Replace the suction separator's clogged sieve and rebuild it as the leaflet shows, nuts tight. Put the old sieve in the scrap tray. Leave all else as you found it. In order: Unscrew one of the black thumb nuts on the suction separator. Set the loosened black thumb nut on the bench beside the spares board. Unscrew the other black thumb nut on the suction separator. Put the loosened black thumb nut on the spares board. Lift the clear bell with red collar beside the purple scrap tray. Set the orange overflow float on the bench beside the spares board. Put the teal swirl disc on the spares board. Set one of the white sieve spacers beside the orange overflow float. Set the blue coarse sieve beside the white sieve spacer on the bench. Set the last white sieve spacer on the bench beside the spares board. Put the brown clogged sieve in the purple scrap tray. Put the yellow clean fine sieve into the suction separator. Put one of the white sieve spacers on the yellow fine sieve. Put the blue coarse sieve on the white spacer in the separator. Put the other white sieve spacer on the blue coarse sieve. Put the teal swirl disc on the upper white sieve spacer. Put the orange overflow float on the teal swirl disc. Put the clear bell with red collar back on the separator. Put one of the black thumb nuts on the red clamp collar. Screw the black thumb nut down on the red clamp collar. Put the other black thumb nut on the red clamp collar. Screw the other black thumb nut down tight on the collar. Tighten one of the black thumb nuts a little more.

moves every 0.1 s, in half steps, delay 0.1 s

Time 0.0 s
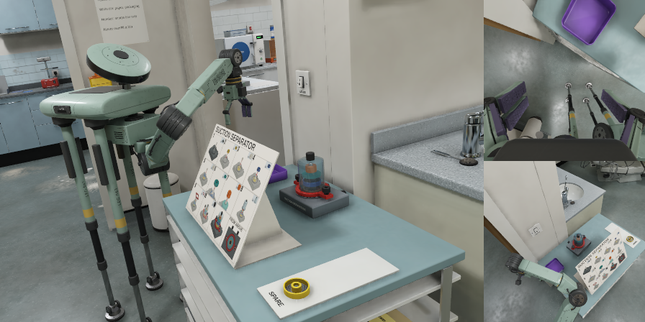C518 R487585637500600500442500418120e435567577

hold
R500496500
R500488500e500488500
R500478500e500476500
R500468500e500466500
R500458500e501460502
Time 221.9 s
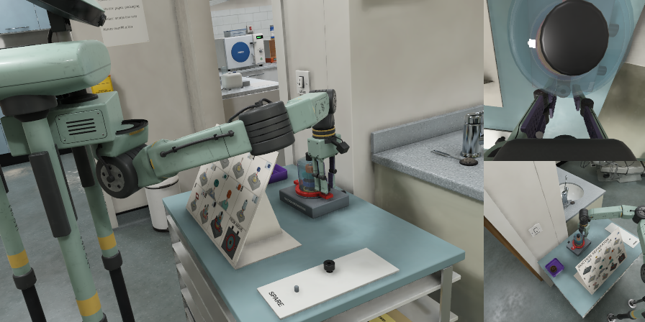C518 R550614520500600500578500563029e508547441

R500500500500396500491
R500500500500482500500e502512498
R500500500500570500500
R500500500500612500500
R500500500500618500500
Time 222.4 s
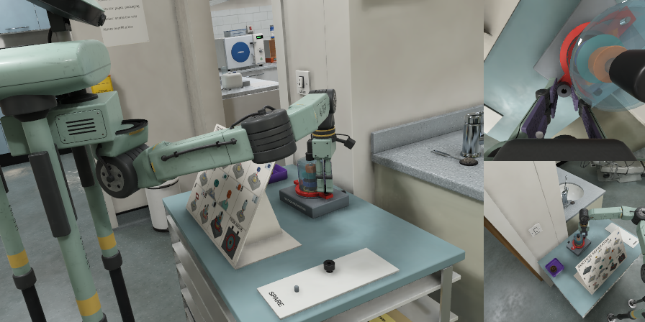C518 R550614520500600500548500588024e508550440

R502500500500618500500
R502500500500602500510
R502500500500520500505
R502500500500430500500
R500502500500390500500
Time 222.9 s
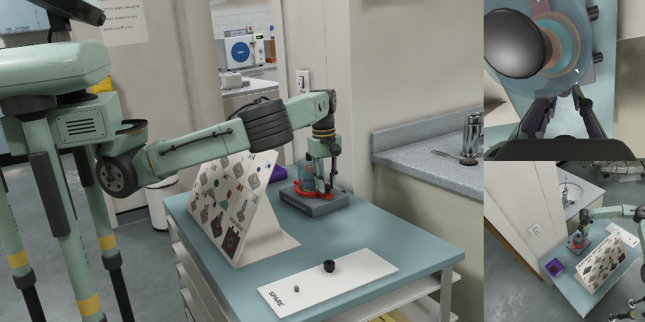C518 R550614520500600500596500527030e507546441

R500500500500380500500
R500500500500380500500
R500500500500398500491
R498500500500480500500
R500500500500568500500
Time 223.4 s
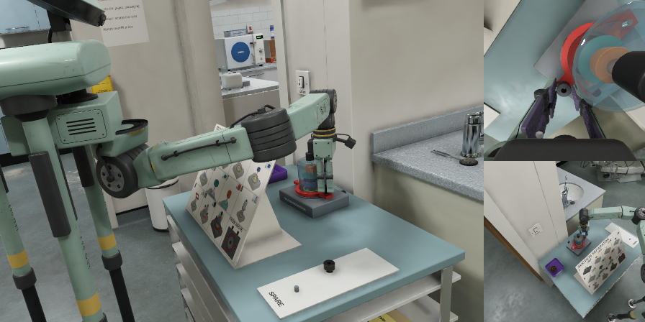C518 R550614520500600500526500596026e508550440

R500500500500612500500e498488502
R500500502500620500500
R502500502500620500500
R502500502500610500500
R502500502500570498500
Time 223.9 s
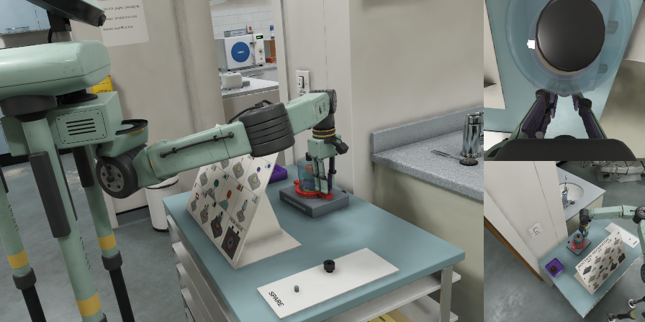C518 R550614520500600500592500540024e507547440

R502500502500522498500
R504500503500504500500
hold
hold
R500500500500500500500
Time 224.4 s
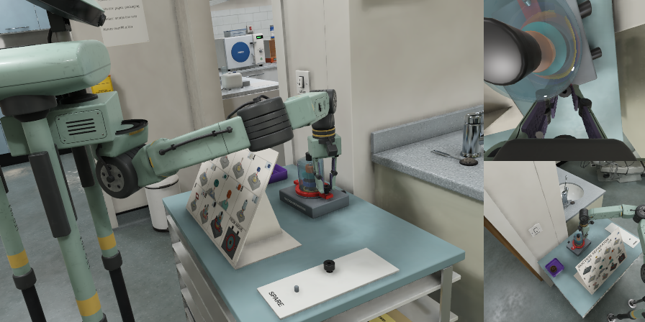C518 R550614520499600500600501509024e507545441

hold
hold
hold
R502500500500448498510
R502500500500400498505
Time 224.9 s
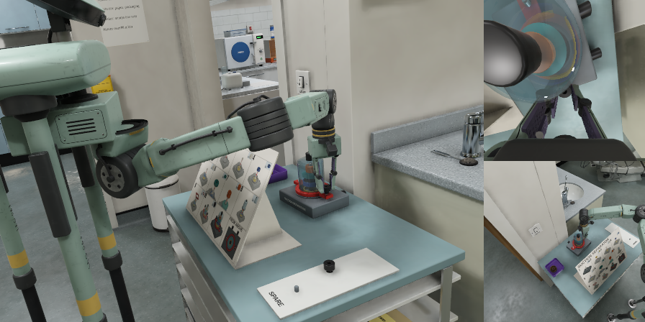C518 R550614520500600500599501514024e507545441

R502500500500384500500
R500500500500380500500
R500500500500380500500
R500500500500398500491
R500500500500480500500
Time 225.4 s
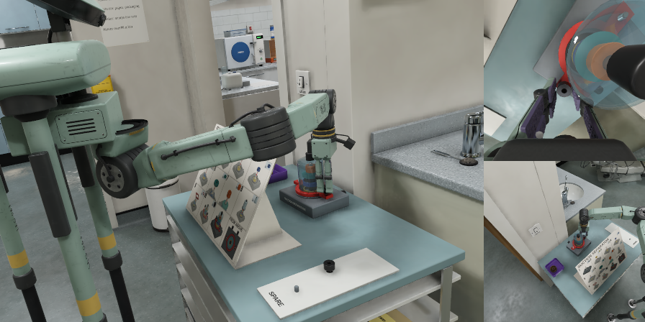C518 R550614520500600500534500594028e508549440

R500502500500568500500
R500502500500612500500
R500502500500618500500e497484504
R500502502500618500500
R500502502500604500510
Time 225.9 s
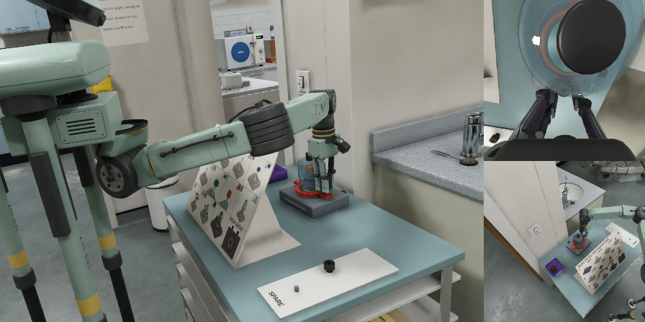C518 R550614520500600500592500539024e507546441

R500502502500520500505
R502500502500432500500
R500500500500388500500
R500500498500380500500
R500500500500382500500
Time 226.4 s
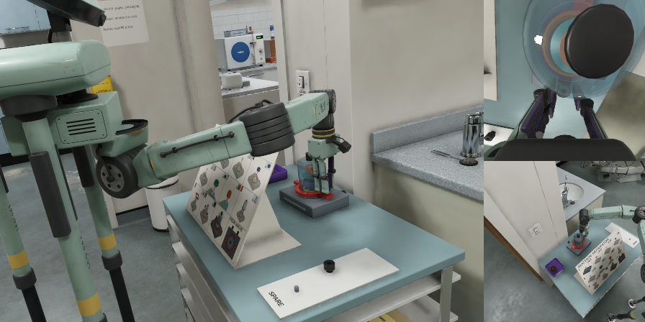C518 R550614520500600500570500571029e508547441

R500500500500396500491
R500500500500482500500e502512498
R500500500500570500500
R500500500500610500500
R500500500500616500500
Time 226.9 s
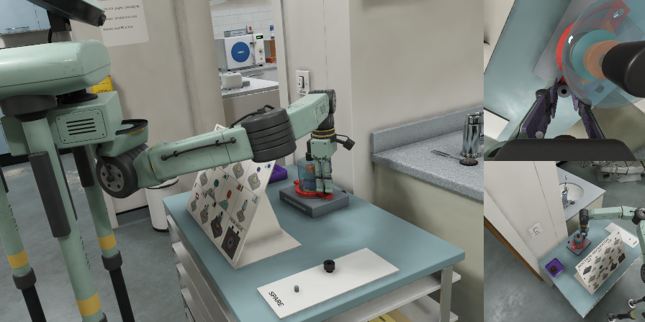C518 R550614520500600500556500583024e508550440

R500500500500620500500
R500500500500604500510
R502500500500520500505
R502500500500430500500
R500500500500390500500
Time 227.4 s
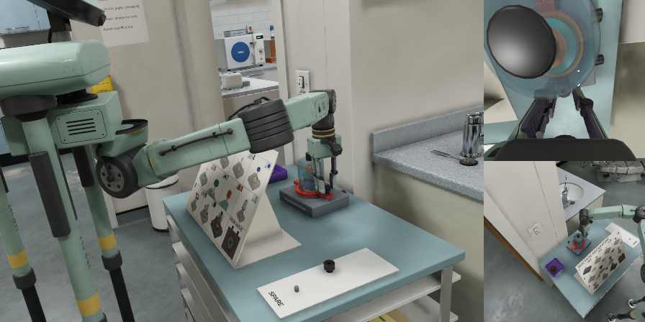C518 R550614520500600500590500544029e507546441

R500500500500380500500
R500502500500380500500
R500500500500398500491
R500500500500482500500
R500500500500570500500
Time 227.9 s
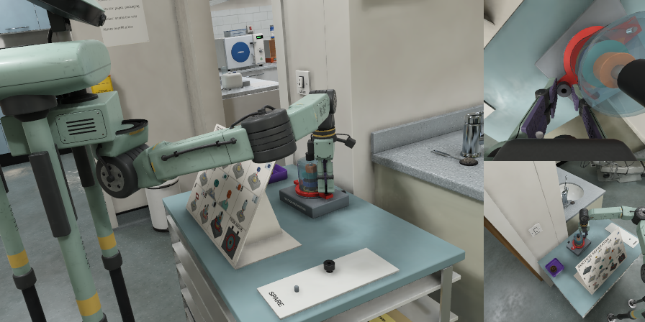C518 R550614520500600500530500595024e508550440

R500500500500612500500e498488502
R500500500500620500500
R500500502500618500500
R502500502500602500510
R502500502500518500505
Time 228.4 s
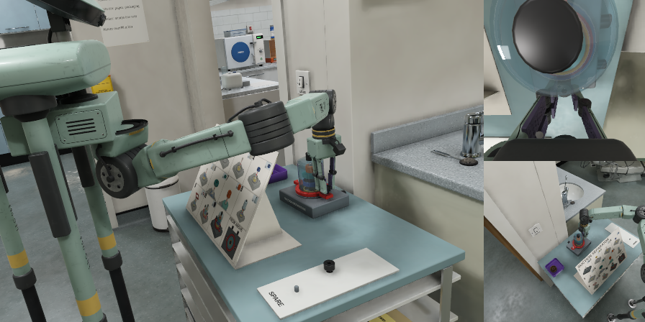C518 R550614520500600500597500523024e507546441

R502500502500432500500
R500500500500390500500
R500500500500380500500
R500502500500380500500
R500500500500398500492
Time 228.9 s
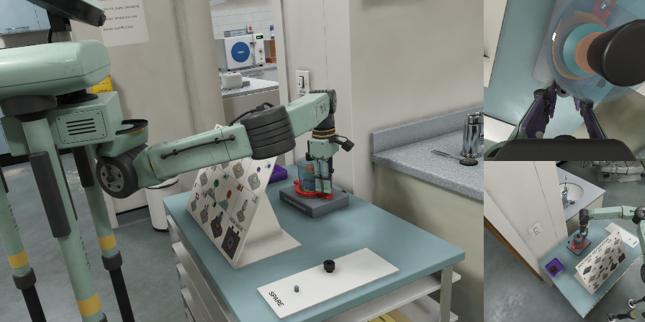C518 R550614520500600500553500585029e508549440

R500500500500478500500
R500500500500568500500e498494500
R500500500500612500500
R500500500500618500496
R500500500498620500500
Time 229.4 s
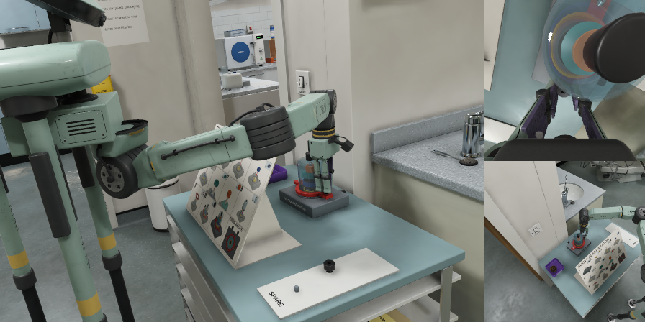C518 R550614520500600500574500568024e508549440

R500500500500612500500
R500500500500568500500
R500500500500526500500
hold
hold
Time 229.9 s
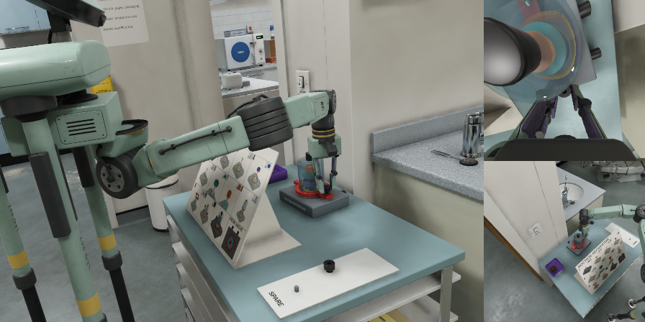C518 R550614520500600500600500509024e507544441

R502500502500450500510
R500500502500400500505e507526497
R500500500500382500500
R500500498500380500500
R500500498500380500500
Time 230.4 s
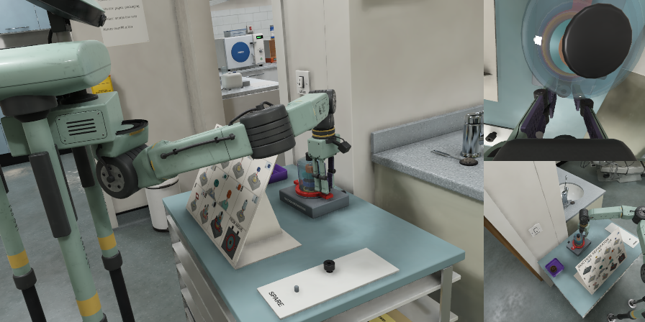C518 R550614520500600500570500571029e508548441

R500500500500398500491
R500502500500478500500
R500502500500570500500
R500500500500612500500
R500500500500620500500
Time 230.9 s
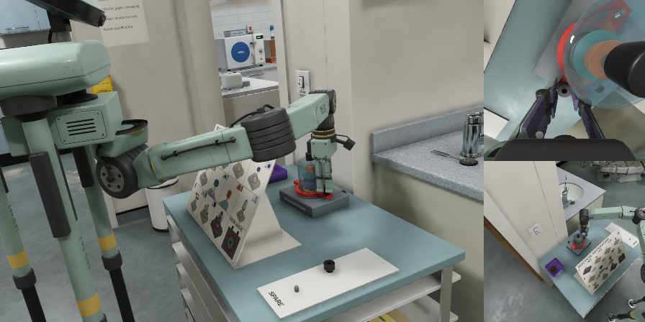C518 R550614520500600500557500582024e508550440

R502500500500620500500
R502500502500602500510e499490504
R502500502500522500504
R502500500500430500500
R500500498500388500500
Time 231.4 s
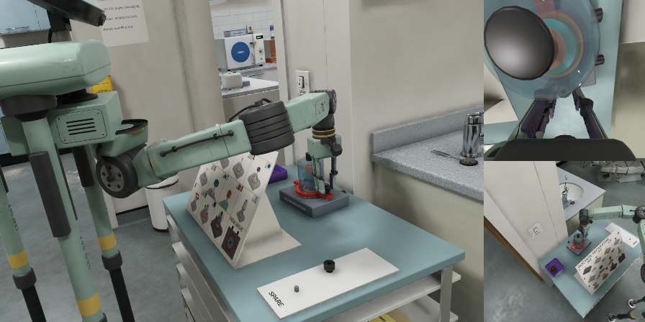C518 R550614520500600500594500535028e508546441

R500500500500382500500
R500500500500382500500
R500500500500396500492
R500502500500482500500
R500500500500572500500
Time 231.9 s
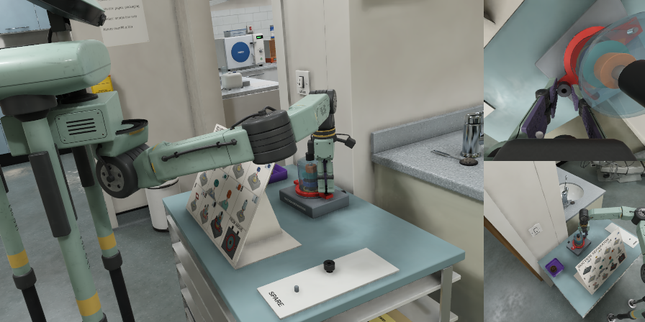C518 R550614520500600500524500597024e508551440

R500500500500612500500
R500500500500620500500
R500500500500620500500e497484504
R500500502500600500510
R500500502500518500505
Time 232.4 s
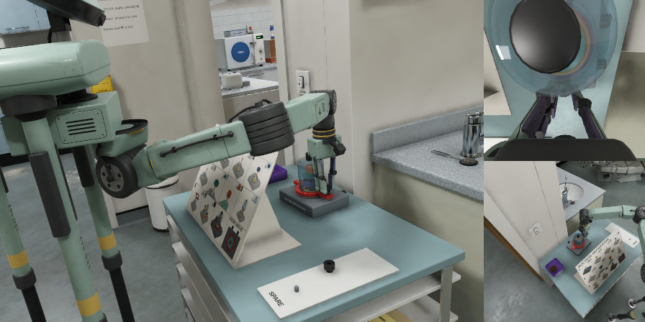C518 R550614520500600500595500531024e508547440

R500500502500432500500
R500500500500390500500
R500500498500380500500
R500502500500382500500
R500500500500400500491
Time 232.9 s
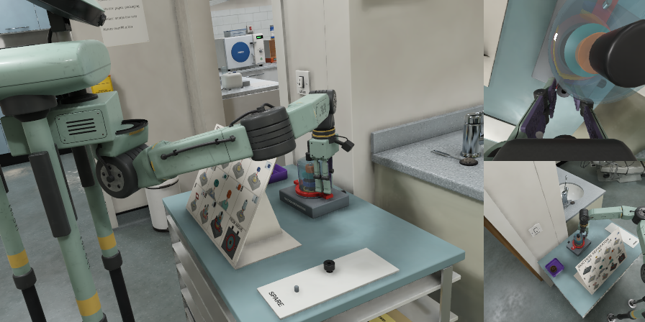C518 R550614520500600500552500585029e508549440

R500500500500480500500
R500500500500568500500
R500500500500612500500e498488502
R500500500500620500500
R500500500500618500500
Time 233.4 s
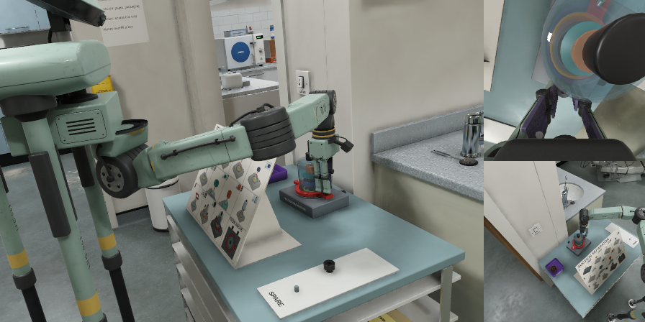C518 R550614520500600500574500567024e508549440

R500500500498602500510
R500500500498520500505
R500500500500430500500
R500500500500390500500
R500500500500380500500
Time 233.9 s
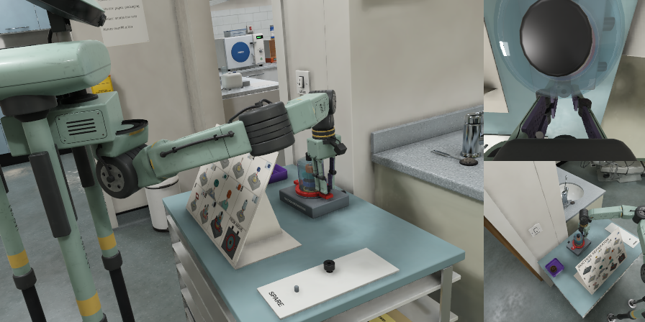C518 R550614520500600500577500563026e508548441

R500500500500382500500
R502500500500396500491
R500500500500482500500
R500502500500568500500e500498500
R500502500500610500500
